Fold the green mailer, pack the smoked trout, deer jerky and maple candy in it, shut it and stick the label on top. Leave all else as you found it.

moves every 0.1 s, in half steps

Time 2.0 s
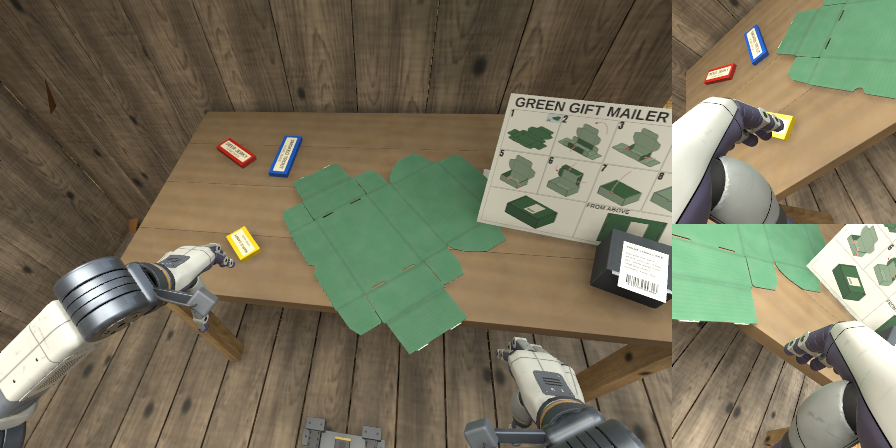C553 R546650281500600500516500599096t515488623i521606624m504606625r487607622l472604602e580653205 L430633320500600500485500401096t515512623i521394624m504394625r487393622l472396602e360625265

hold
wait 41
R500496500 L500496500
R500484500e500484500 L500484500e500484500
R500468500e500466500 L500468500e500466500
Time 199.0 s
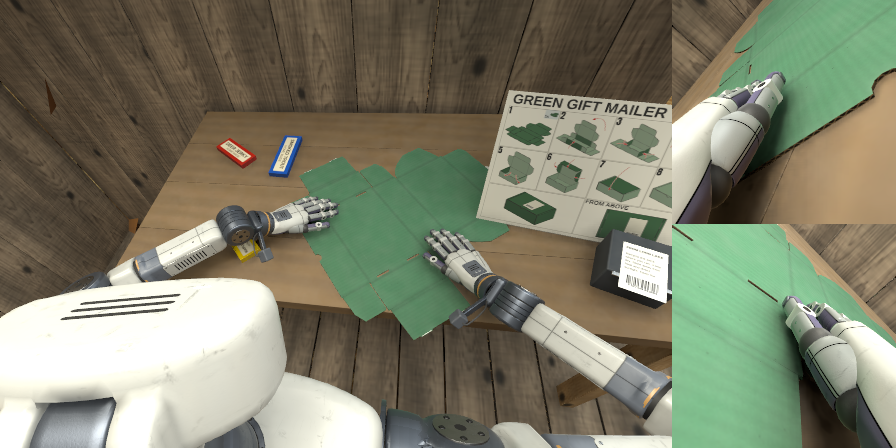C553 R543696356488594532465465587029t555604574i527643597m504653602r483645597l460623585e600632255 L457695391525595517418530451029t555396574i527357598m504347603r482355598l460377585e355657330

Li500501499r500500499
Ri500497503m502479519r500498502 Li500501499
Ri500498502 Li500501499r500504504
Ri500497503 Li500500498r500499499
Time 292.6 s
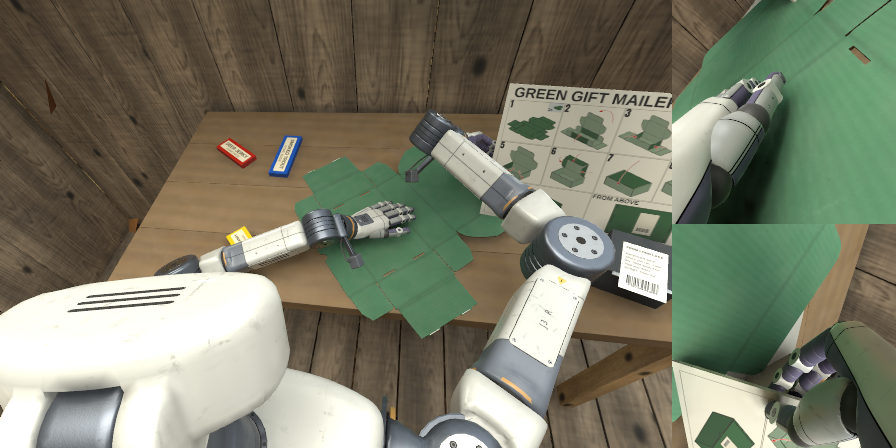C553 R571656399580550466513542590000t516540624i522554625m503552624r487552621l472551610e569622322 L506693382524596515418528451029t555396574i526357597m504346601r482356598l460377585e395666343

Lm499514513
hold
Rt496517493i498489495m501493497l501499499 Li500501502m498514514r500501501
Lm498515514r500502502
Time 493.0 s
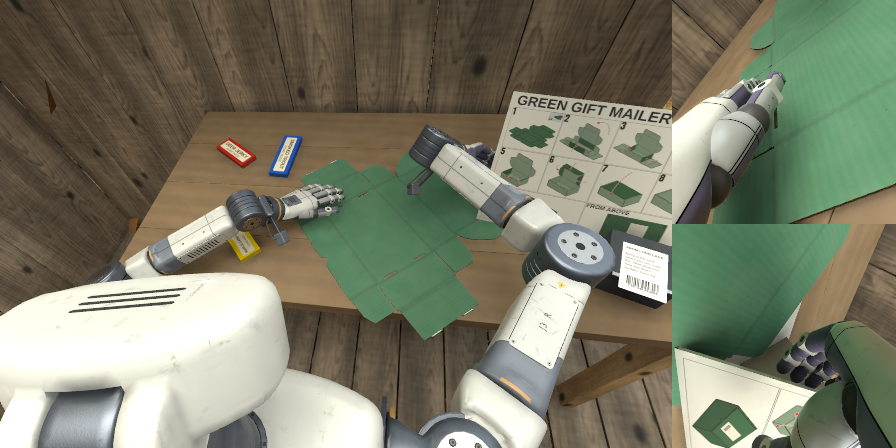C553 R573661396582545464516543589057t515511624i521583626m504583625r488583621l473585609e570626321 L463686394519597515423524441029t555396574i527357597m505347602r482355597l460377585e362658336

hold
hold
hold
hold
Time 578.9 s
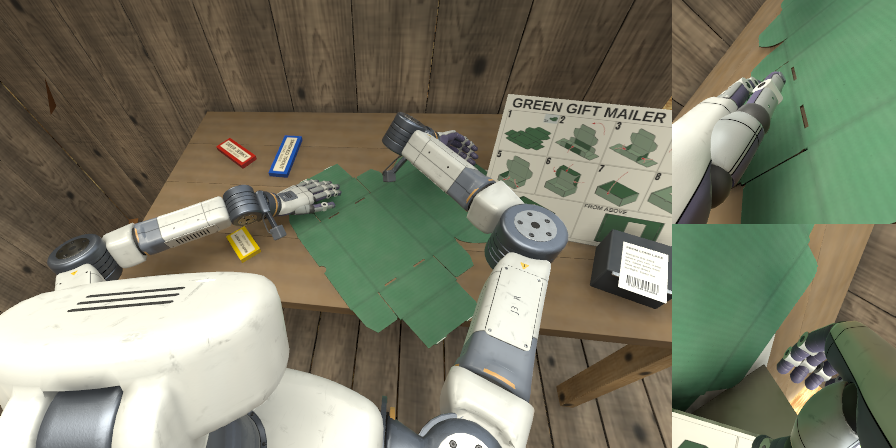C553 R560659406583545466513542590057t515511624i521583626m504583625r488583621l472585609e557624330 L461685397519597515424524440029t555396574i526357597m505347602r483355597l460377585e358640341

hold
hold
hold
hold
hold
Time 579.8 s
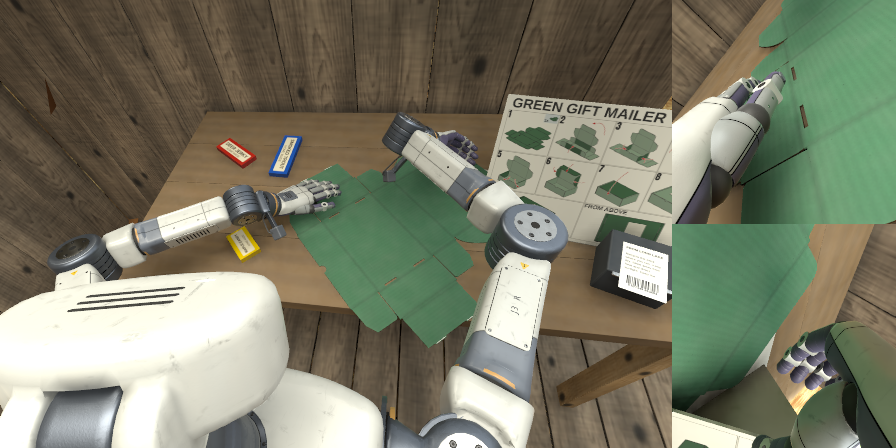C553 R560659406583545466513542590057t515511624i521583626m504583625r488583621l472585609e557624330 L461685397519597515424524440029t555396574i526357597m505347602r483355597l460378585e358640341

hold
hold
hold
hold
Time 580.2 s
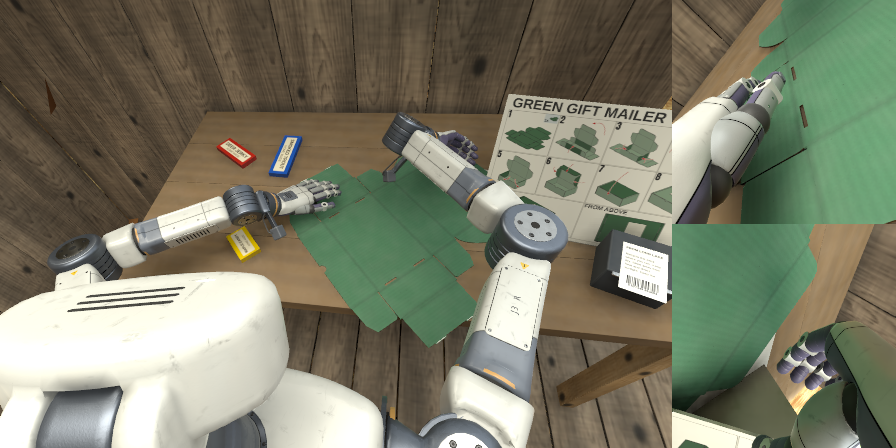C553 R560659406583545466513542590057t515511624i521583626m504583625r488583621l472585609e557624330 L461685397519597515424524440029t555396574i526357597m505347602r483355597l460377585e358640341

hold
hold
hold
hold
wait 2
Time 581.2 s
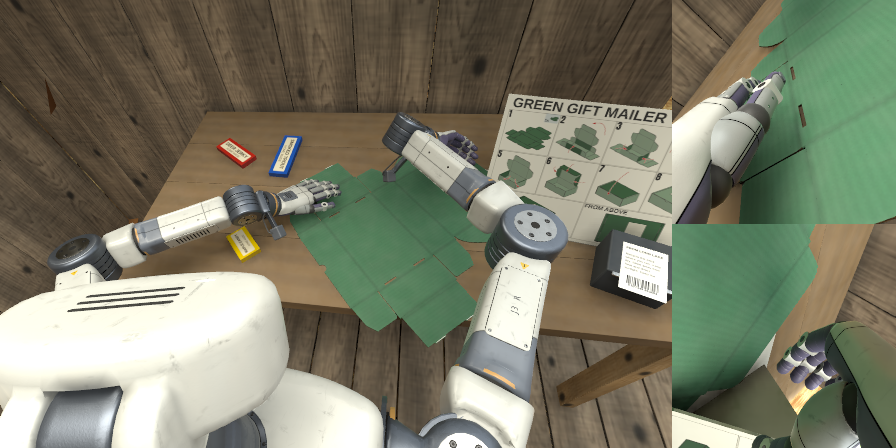C553 R560659406583545466513542590057t515511624i521583626m504583625r488583621l472585609e557624330 L461685397519597515424524440029t555396574i526357597m505347602r483355597l460377585e358640341

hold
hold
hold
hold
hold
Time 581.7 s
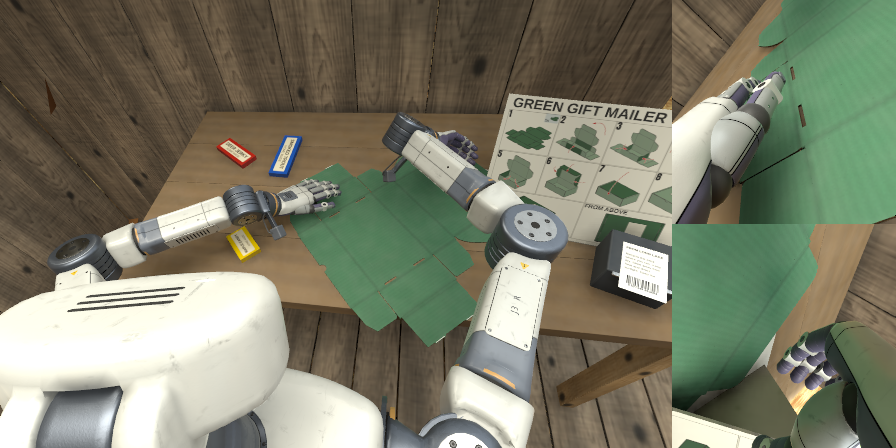C553 R560659406583545466513542590057t515511624i521583626m504583625r488583621l472585609e557624330 L461685397519597515424524440029t555396574i526357597m505347602r483355597l460377585e358640341

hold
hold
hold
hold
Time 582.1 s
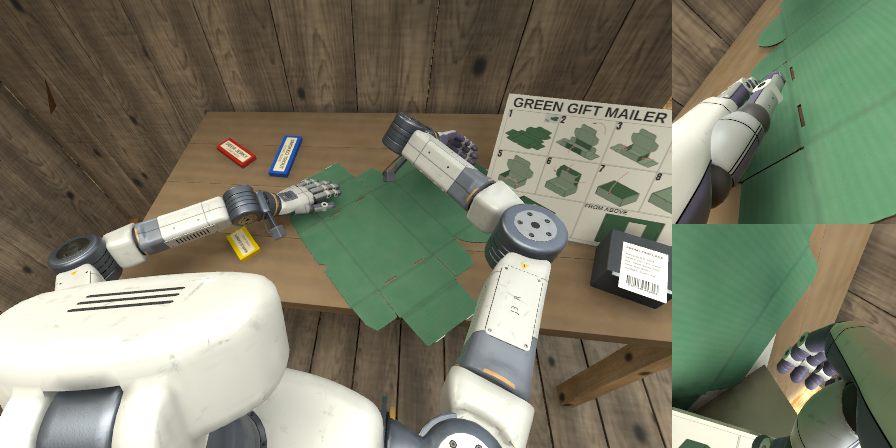C553 R560659406583545466513542590057t515511624i521583626m504583625r488583621l472585609e557624330 L461685397519597515424524440029t555396574i526357597m505347602r483355597l460377585e358640341

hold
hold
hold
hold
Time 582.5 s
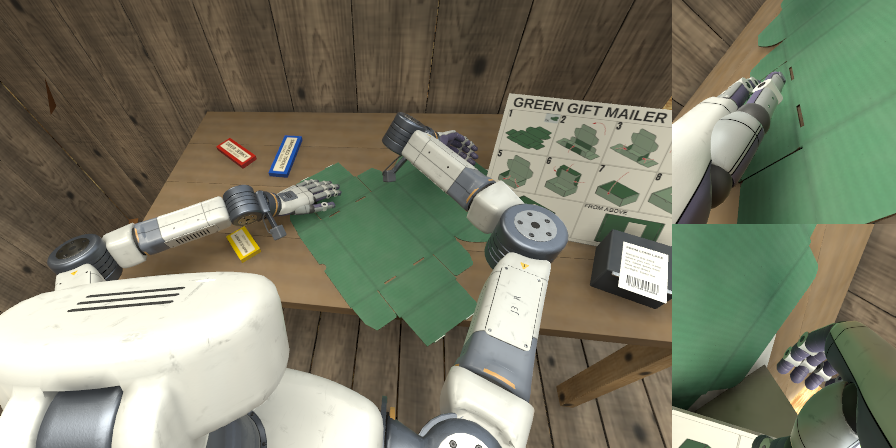C553 R560659406583545466513542590057t515511624i521583626m504583625r488583621l472585609e557624330 L461685397519597515424524440029t555396574i526357597m505347602r483355597l460377585e358640341

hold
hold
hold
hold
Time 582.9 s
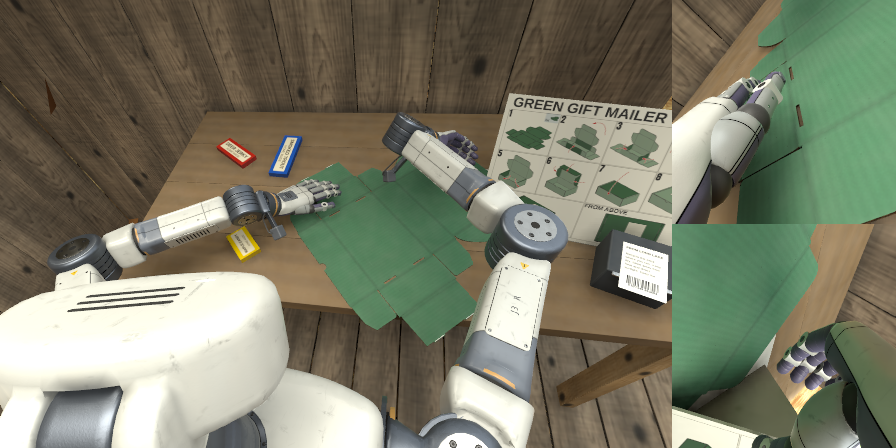C553 R560659406583545466513542590057t515511624i521583626m504583625r488583621l472585609e557624330 L461685397519597515424524440029t555396574i526357597m505347602r483355597l460377585e358640341

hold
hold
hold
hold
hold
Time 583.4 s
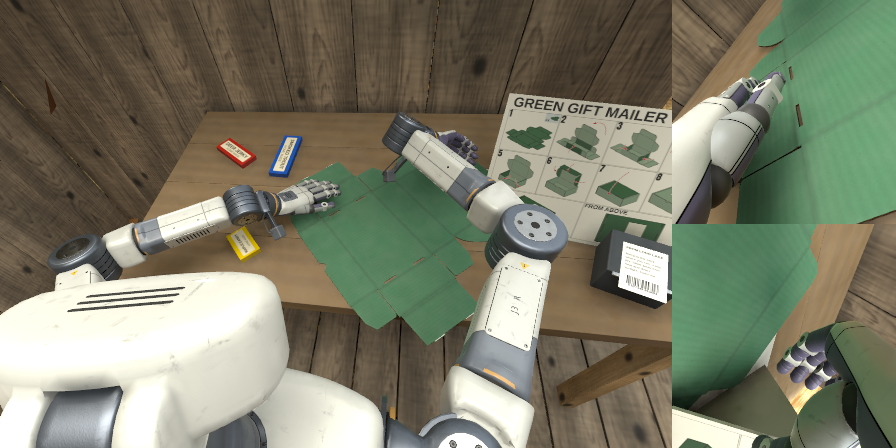C553 R560659406583545466513542590057t515511624i521583626m504583625r488583621l472585609e557624330 L461685397519597515424524440029t555396574i526357597m505347602r483355597l460377585e358640341

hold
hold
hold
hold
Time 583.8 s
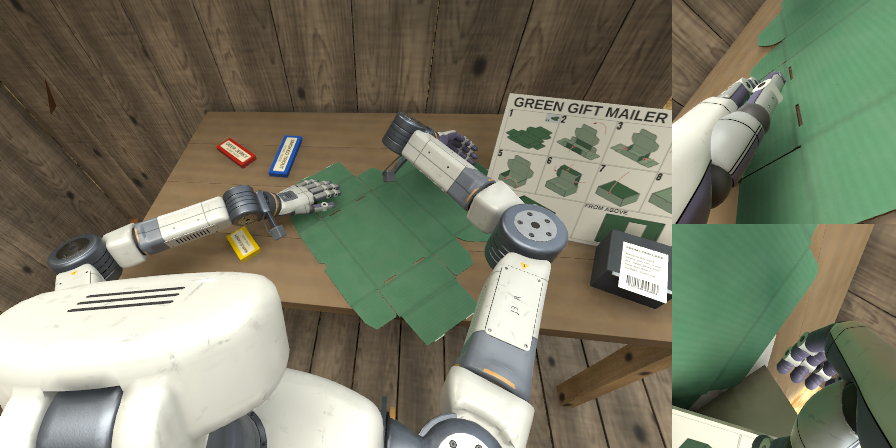C553 R560659406583545466513542590057t515511624i521583626m504583625r488583621l472585609e557624330 L461685397519597515424524440029t555396574i526357597m505347602r483355597l460377585e358640341

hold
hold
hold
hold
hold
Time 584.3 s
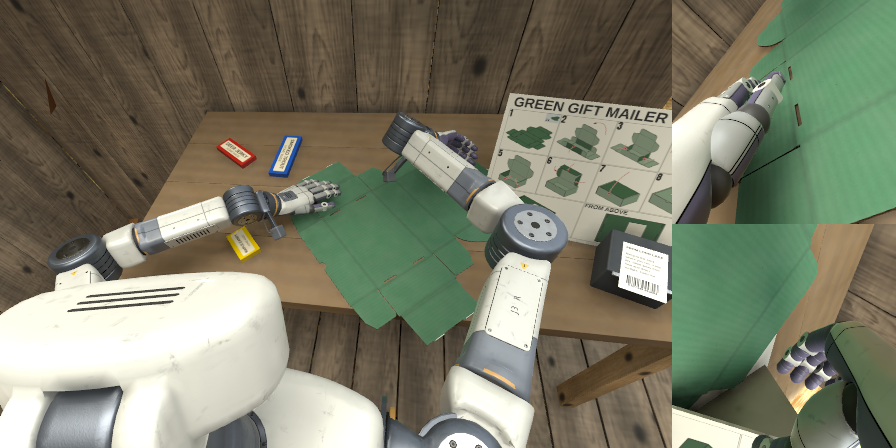C553 R560659406583545466513542590057t515511624i521583626m504583625r488583621l472585609e557624330 L461685397519597515424524440029t555396574i526357597m505347602r483355597l460377585e358640341

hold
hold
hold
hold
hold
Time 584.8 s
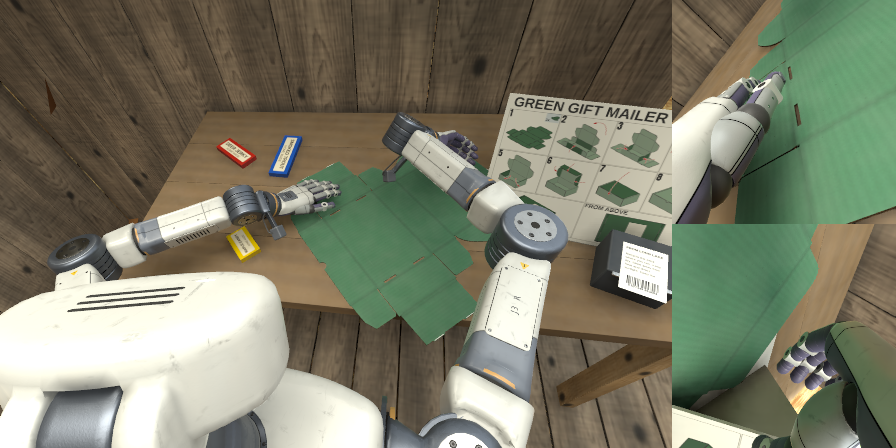C553 R560659406583545466513542590057t515511624i521583626m504583625r488583621l472585609e557624330 L461685397519597515424524440029t555396574i526357597m505347602r483355597l460377585e358640341

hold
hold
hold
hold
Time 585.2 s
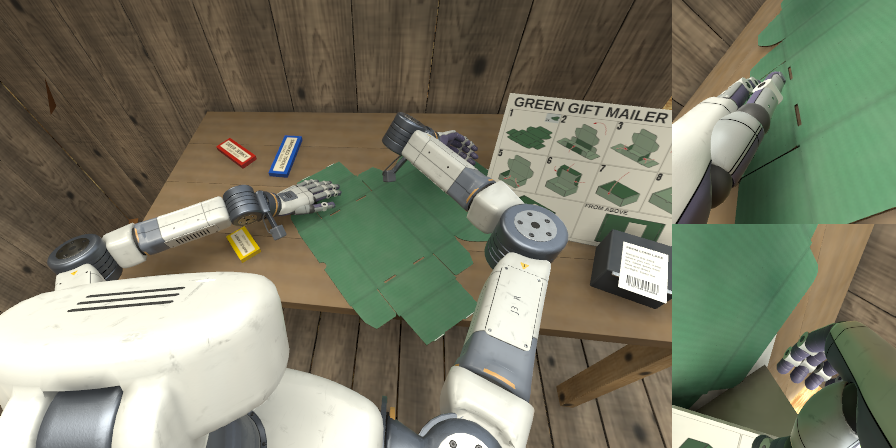C553 R560659406583545466513542590057t515511624i521583626m504583625r488583621l472585609e557624330 L461685397519597515424524440029t555396574i526357597m505347602r483355597l460377585e358640341

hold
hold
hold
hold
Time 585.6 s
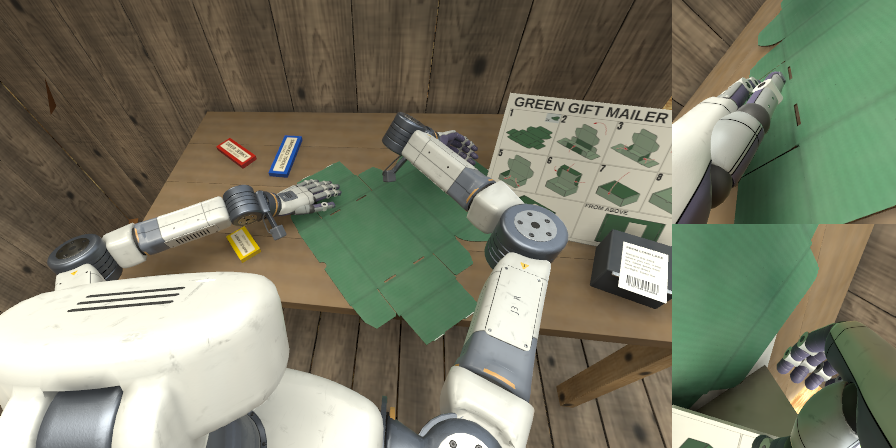C553 R560659406583545466513542590057t515511624i521583626m504583625r488583621l472585609e557624330 L461685397519597515424524440029t555396574i526357597m505347602r483355597l460377585e358640341

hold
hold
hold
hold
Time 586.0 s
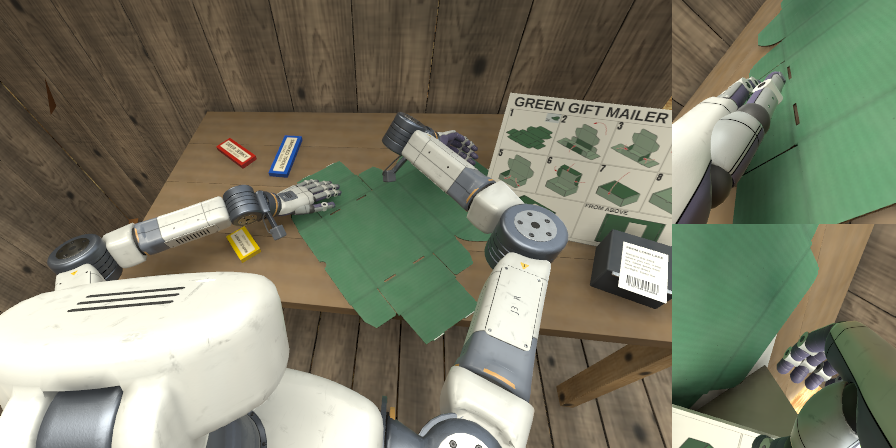C553 R560659406583545466513542590057t515511624i521583626m504583625r488583621l472585609e557624330 L461685397519597515424524440029t555396574i526357597m505347602r483355597l460377585e358640341

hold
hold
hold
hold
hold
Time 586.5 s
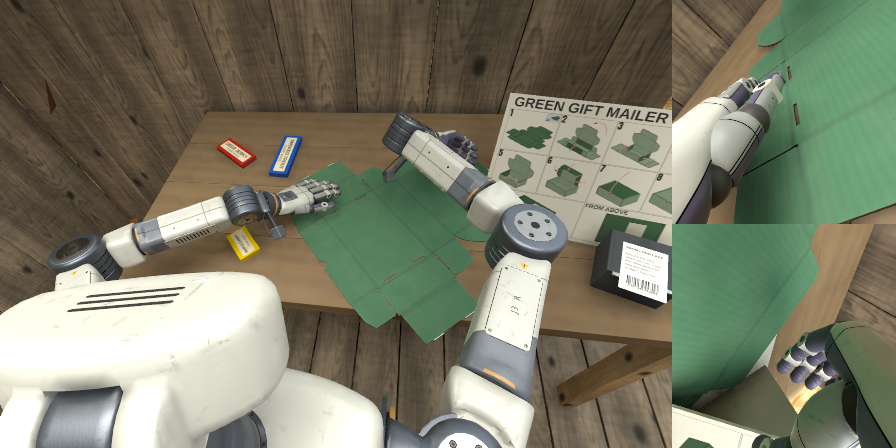C553 R560659406583545466513542590057t515511624i521583626m504583625r488583621l472585609e557624330 L461685397519597515424524440029t555396574i526357597m505347602r483355597l460377585e358640341

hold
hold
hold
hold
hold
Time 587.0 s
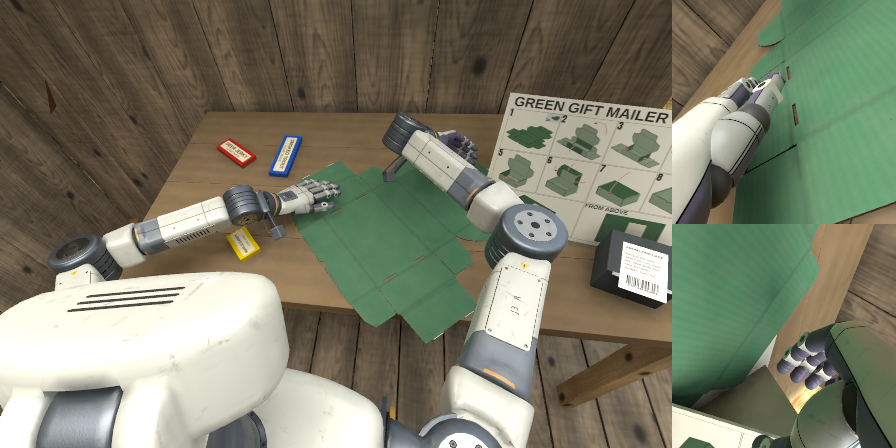C553 R560659406583545466513542590057t515511624i521583626m504583625r488583621l472585609e557624330 L461685397519597515424524440029t555396574i526357597m505347602r483355597l460377585e358640341

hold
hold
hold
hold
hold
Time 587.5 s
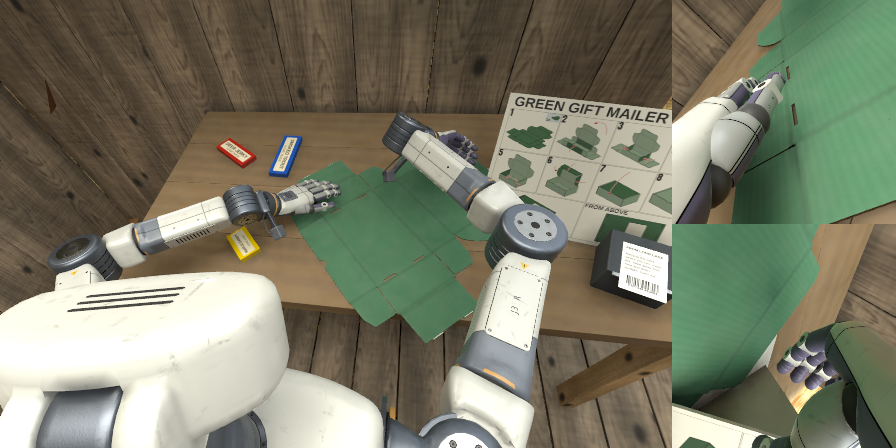C553 R560659406583545466513542590057t515511624i521583626m504583625r488583621l472585609e557624330 L461685397519597515424524440029t555396574i526357597m505347602r483355597l460377585e358640341

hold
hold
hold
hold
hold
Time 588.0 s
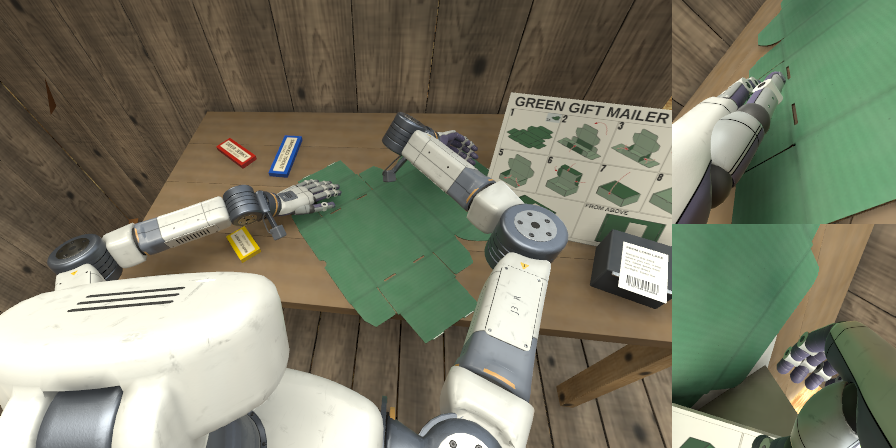C553 R560659406583545466513542590057t515511624i521583626m504583625r488583621l472585609e557624330 L461685397519597515424524440029t555396574i526357597m505347602r483355597l460377585e358640341

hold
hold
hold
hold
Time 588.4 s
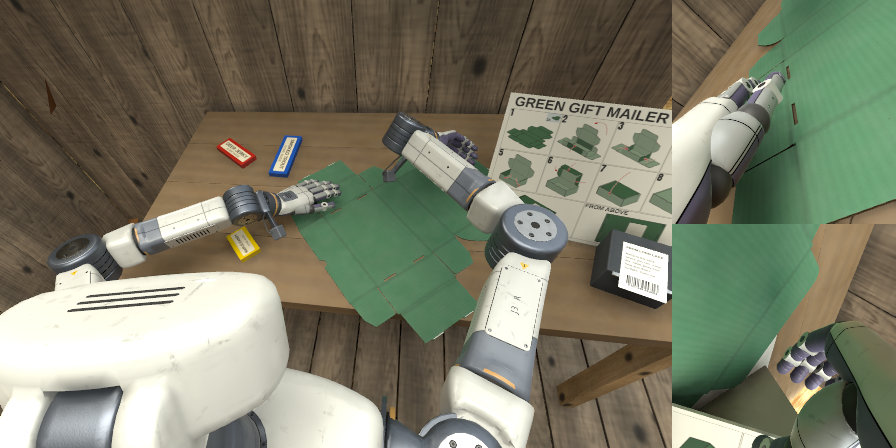C553 R560659406583545466513542590057t515511624i521583626m504583625r488583621l472585609e557624330 L461685397519597515424524440029t555396574i526357597m505347602r483355597l460377585e358640341

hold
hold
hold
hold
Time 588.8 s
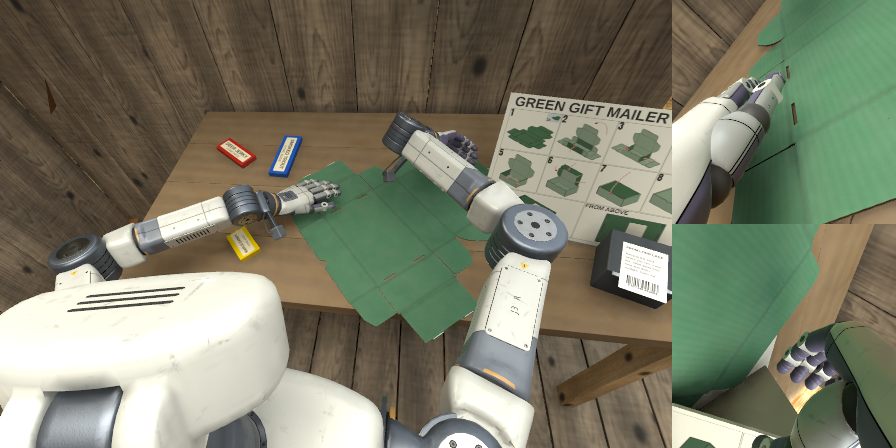C553 R560659406583545466513542590057t515511624i521583626m504583625r488583621l472585609e557624330 L461685397519597515424524440029t555396574i526357597m505347602r483355597l460377585e358640341

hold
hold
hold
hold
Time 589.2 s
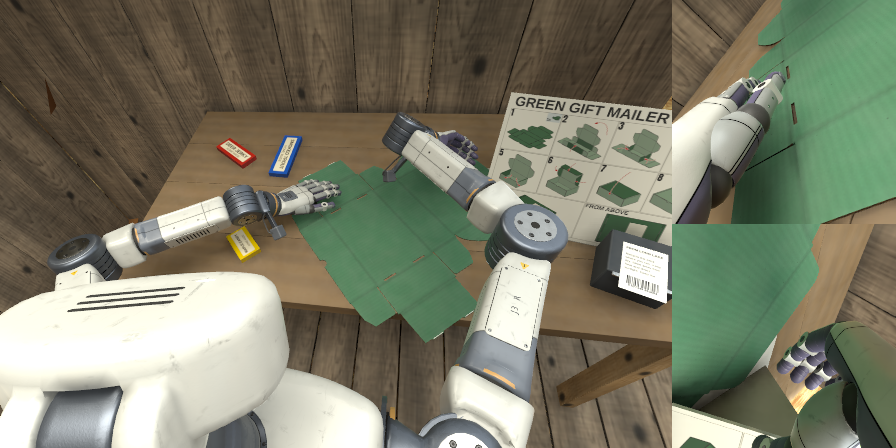C553 R560659406583545466513542590057t515511624i521583626m504583625r488583621l472585609e557624330 L461685397519597515424524440029t555396574i526357597m505347602r483355597l460377585e358640341

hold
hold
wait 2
L505512529500512500500
L507522556500522500500
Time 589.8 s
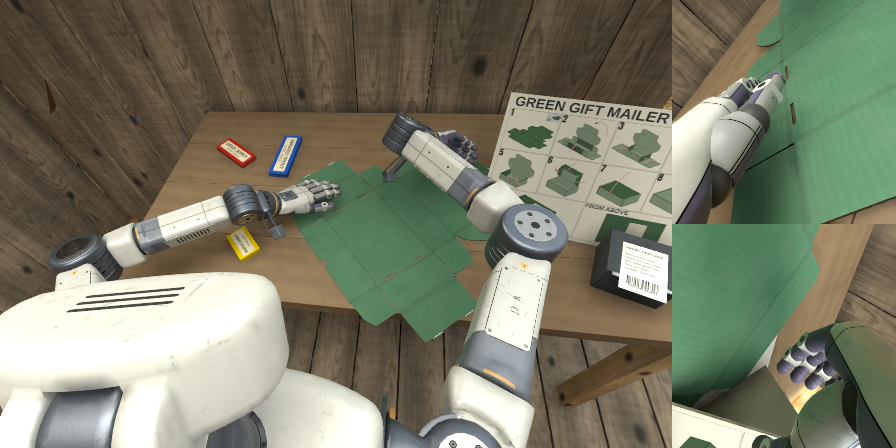C553 R560659406583545466513542590057t515511624i521583626m504583625r488583621l472585609e557624330 L461686399519597515422524442029t555396574i526357597m505347602r483355597l460377585e359639342

L506534551500518500500
L502542523500508500500
L500546504
L498542499e506514499
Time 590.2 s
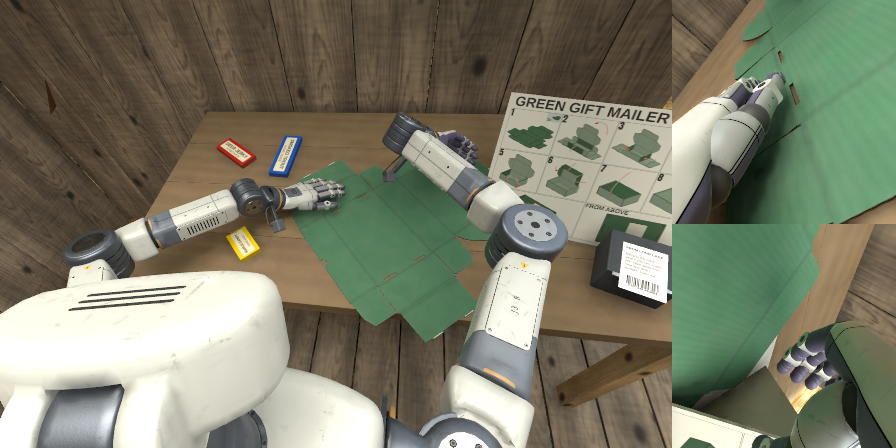C553 R560659406583545466513542590057t515511624i521583626m504583625r488583621l472585609e557624330 L462693406521597513417525449030t555396574i526357596m505345600r483355597l460377585e363641344

L496532491500496500500i500499500
L496524481496492502500i501500500
L496520469495490504500i501502503m500504505
L494516461496488507500i501504505
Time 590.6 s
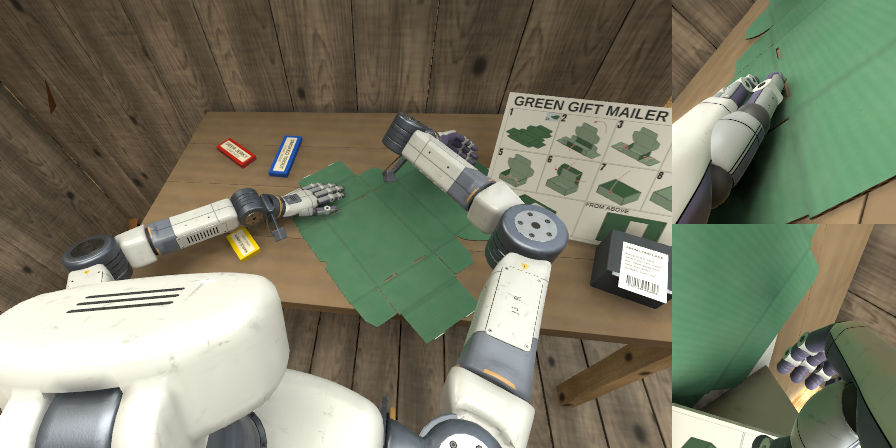C553 R560659406583545466513542590057t515511624i521583626m504583625r488583621l472585609e557624330 L462696403523596516420528446034t555396574i526353592m504342596r482352593l460377585e361643342

L493516462496488507500i501503504r500504505l500500501
L495510471494490506500i501505506m500506507r500505506
L496490483494494506500i501505507m500507508r500505506
L495468492i501506507m500507509r500506507
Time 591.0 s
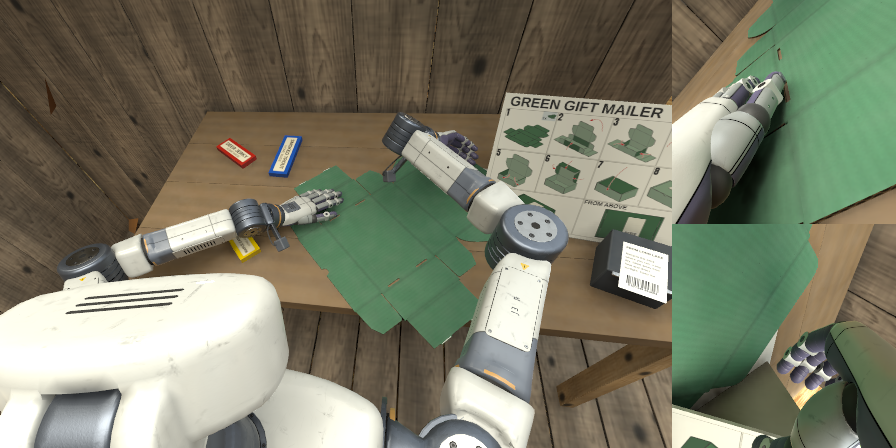C553 R560659406583545466513542590057t515511624i521583626m504583625r488583621l472585609e557624330 L461694397521596517424527441032t555396574i526355595m504344598r482354596l460377585e358645340

L497450498i501504505m500506508r500505506e495464511
L499444497r500501501
L501460498i500498498m500499499r500498498
Li500498497m500497497r500497497
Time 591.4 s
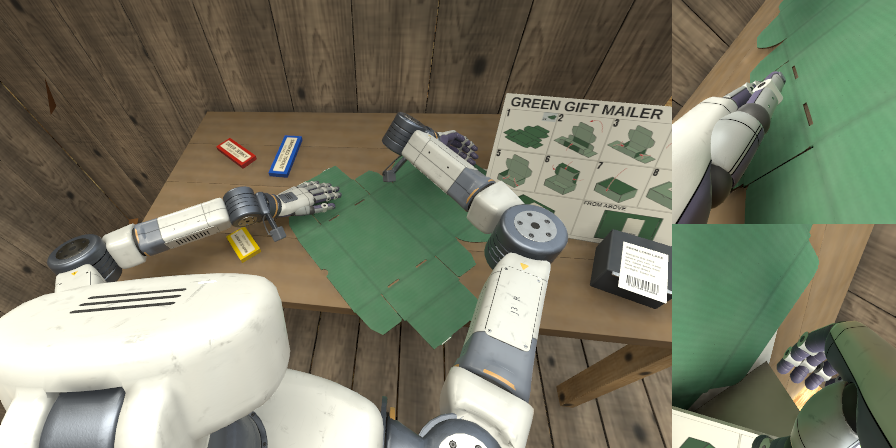C553 R560659406583545466513542590057t515511624i521583626m504583625r488583621l472585609e557624330 L461685397519597515424525440027t555396574i527358599m504349605r482357600l460377586e357640341

hold
Lm500499498
Lr500500499
hold
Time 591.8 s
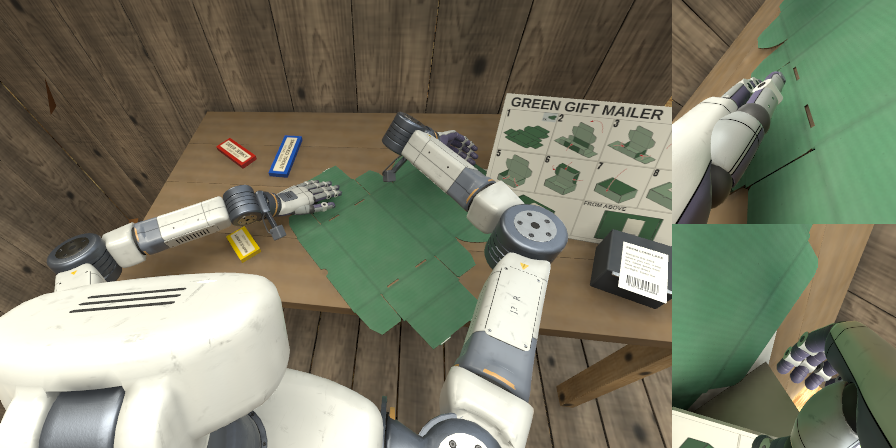C553 R560659406583545466513542590057t515511624i521583626m504583625r488583621l472585609e557624330 L461685397519597515424524440029t555396574i527357597m504348604r482355598l460377586e358639341

Lm500501500
Lm500501500
Lm500496495
hold
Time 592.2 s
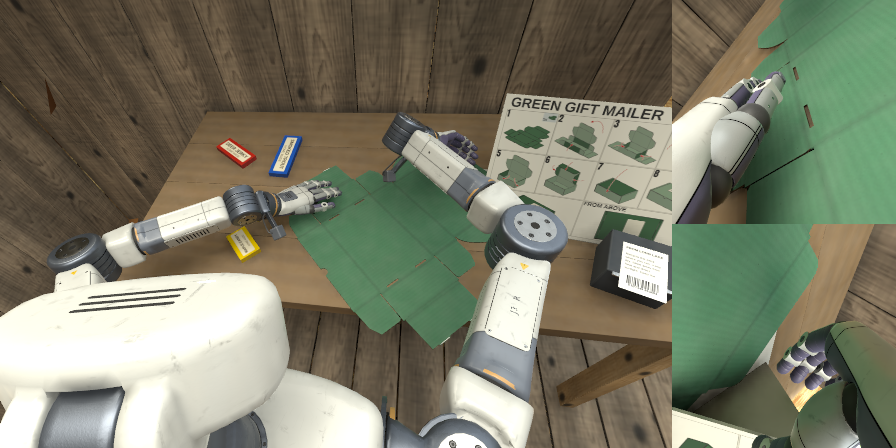C553 R560659406583545466513542590057t515511624i521583626m504583625r488583621l472585609e557624330 L461685397519597515424524440027t555396574i527357597m504352609r482355597l460377586e358639341

hold
hold
Lm500501500
hold
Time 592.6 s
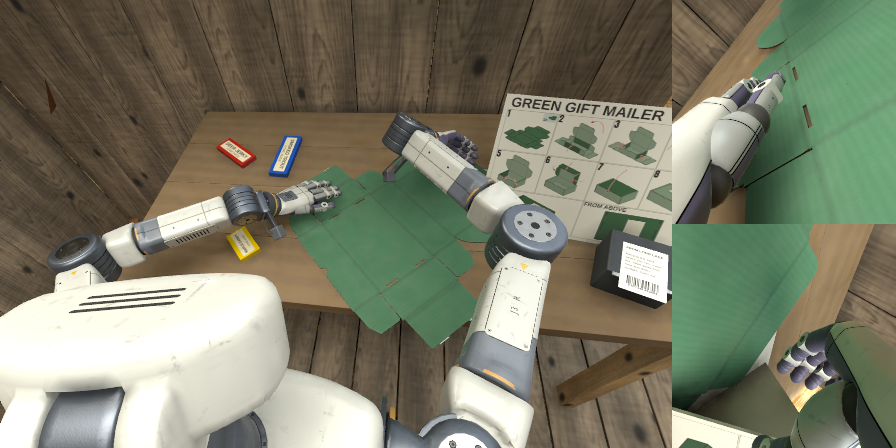C553 R560659406583545466513542590057t515511624i521583626m504583625r488583621l472585609e557624330 L461685397519597515424524440028t555396574i527357597m504350607r482355597l460377586e358639341

Lm500496495
hold
hold
hold
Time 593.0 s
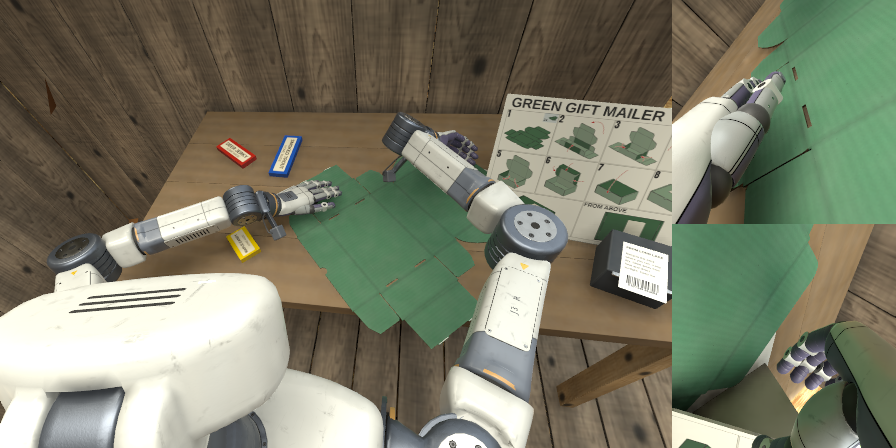C553 R560659406583545466513542590057t515511624i521583626m504583625r488583621l472585609e557624330 L461685397519597515424524440028t555396574i527357597m504350606r482355597l460377586e358639341

Lm500501500
Lm500497496
hold
hold
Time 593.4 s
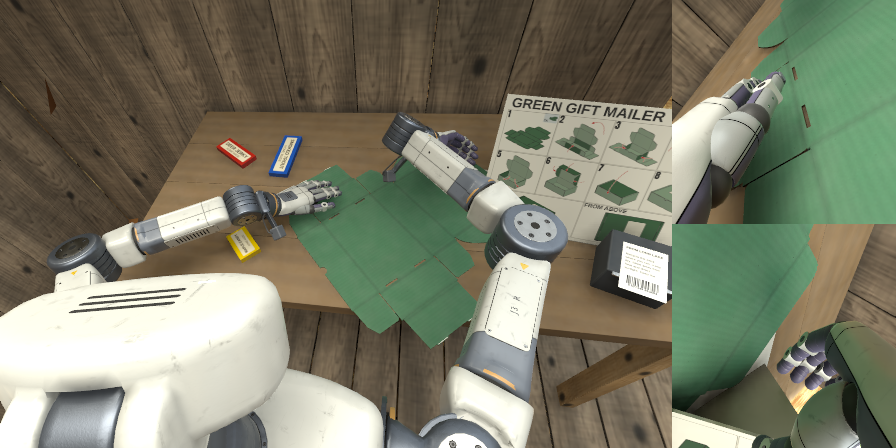C553 R560659406583545466513542590057t515511624i521583626m504583625r488583621l472585609e557624330 L461685397519597515424524440028t555396574i527357597m504350606r482355597l460377586e358639341

hold
hold
Lm500501500
Lm500497496
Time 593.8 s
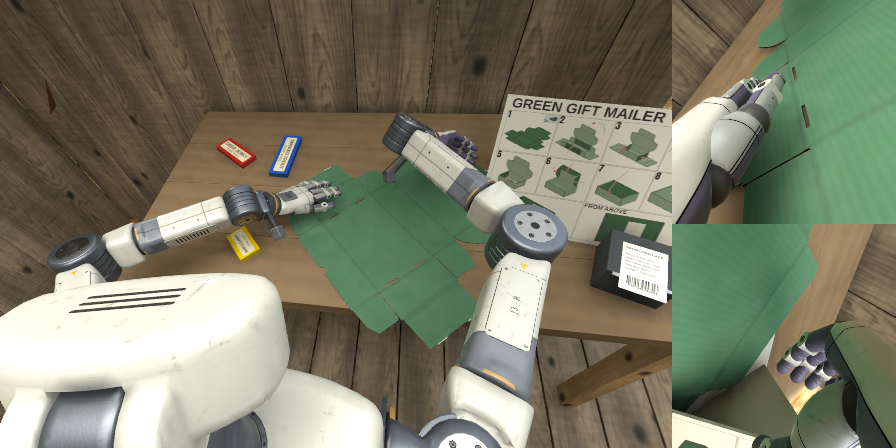C553 R560659406583545466513542590057t515511624i521583626m504583625r488583621l472585609e557624330 L461685397519597515424524440027t555396574i527357597m504351607r482355597l460377586e358639341

hold
hold
hold
hold
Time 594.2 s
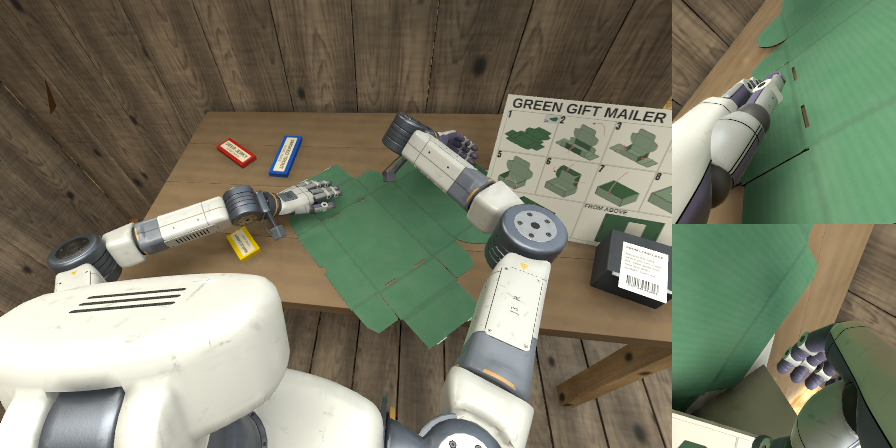C553 R560659406583545466513542590057t515511624i521583626m504583625r488583621l472585609e557624330 L461685397519597515424524440028t555396574i527357597m504350606r482355597l460377586e358639341

hold
hold
hold
hold
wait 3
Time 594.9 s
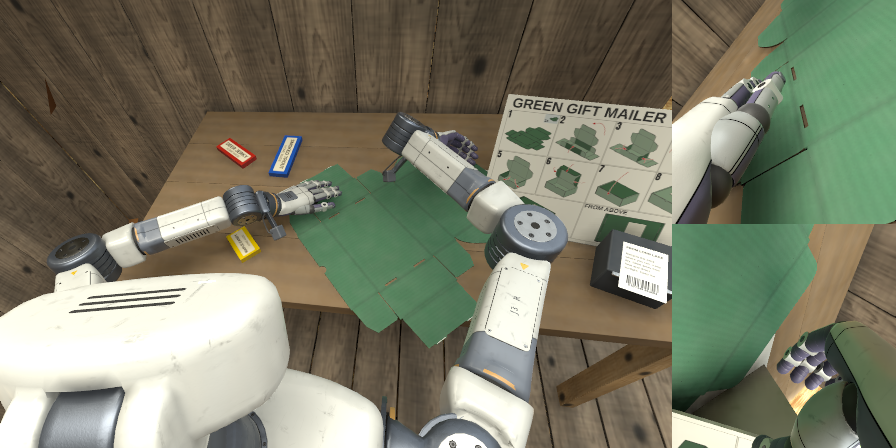C553 R560659406583545466513542590057t515511624i521583626m504583625r488583621l472585609e557624330 L461685397519597515424524440028t555396574i527357597m504350606r482355597l460377586e358639341

hold
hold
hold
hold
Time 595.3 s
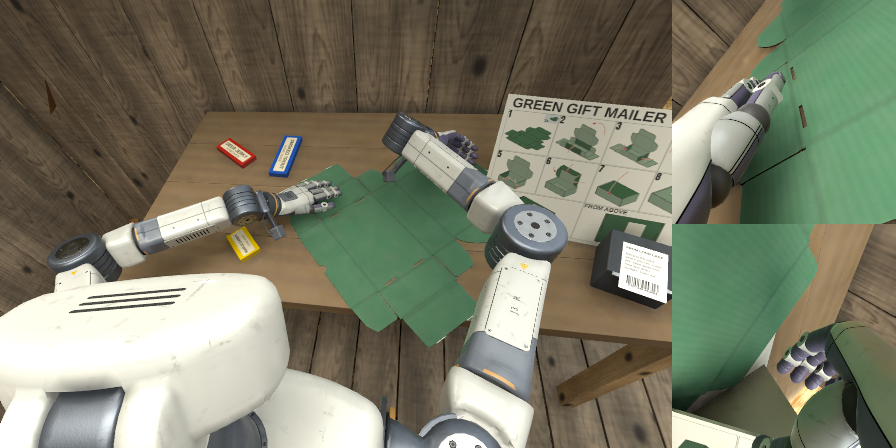C553 R560659406583545466513542590057t515511624i521583626m504583625r488583621l472585609e557624330 L461685397519597515424524440028t555396574i527357597m504350606r482355597l460377586e358639341

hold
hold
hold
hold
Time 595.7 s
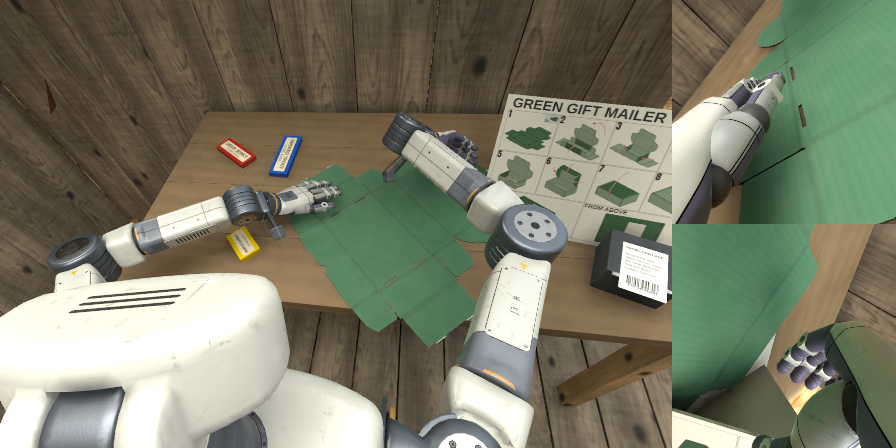C553 R560659406583545466513542590057t515511624i521583626m504583625r488583621l472585609e557624330 L461685397519597515424524440028t555396574i527357597m504350606r482355597l460377586e358639341

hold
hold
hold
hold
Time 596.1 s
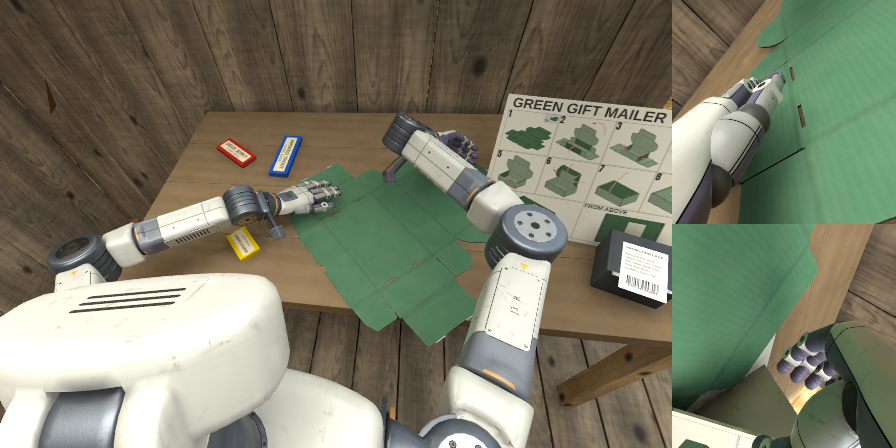C553 R560659406583545466513542590057t515511624i521583626m504583625r488583621l472585609e557624330 L461685397519597515424524440028t555396574i527357597m504350606r482355597l460377586e358639341

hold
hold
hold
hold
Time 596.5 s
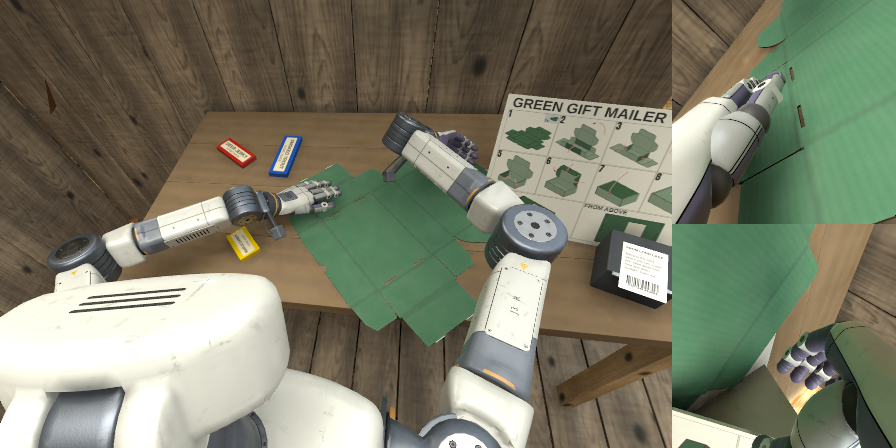C553 R560659406583545466513542590057t515511624i521583626m504583625r488583621l472585609e557624330 L461685397519597515424524440028t555396574i527357597m504350606r482355597l460377586e358639341

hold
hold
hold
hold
Lm500501500
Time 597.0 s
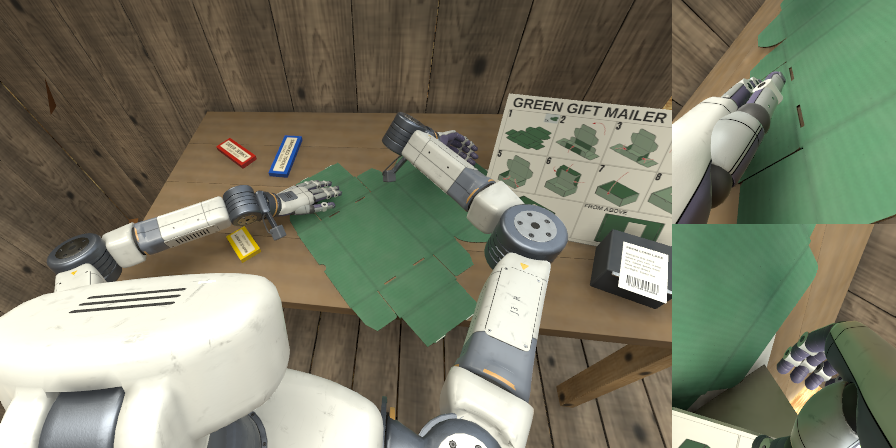C553 R560659406583545466513542590057t515511624i521583626m504583625r488583621l472585609e557624330 L461685397519597515424524440028t555396574i527357597m504350606r482355597l460377586e358639341

Lm500497496
hold
hold
hold
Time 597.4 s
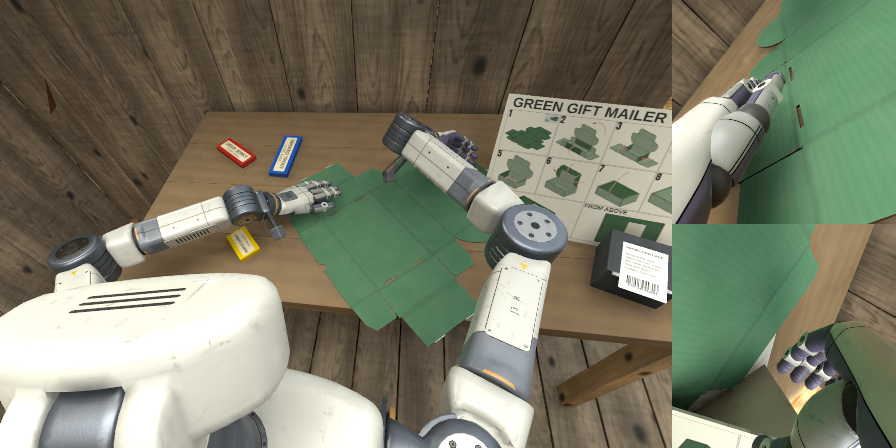C553 R560659406583545466513542590057t515511624i521583626m504583625r488583621l472585609e557624330 L461685397519597515424524440028t555396574i527357597m504350607r482355597l460377586e358639341

hold
hold
hold
hold
